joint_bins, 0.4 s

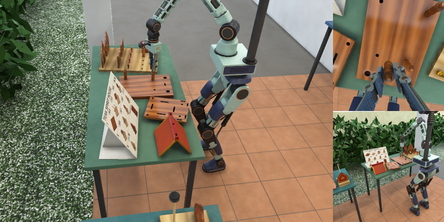R joints 32 39 41 108 -35 46 1, 497 -5 910, -1 0 -100, 45 -89 0, 22. Torso joints 374. Base. Camera 702 1646 1903, -14 -76 -63, -99 15 4

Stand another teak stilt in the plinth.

98 150 108 132 105 101 159 0 128 128 128 128
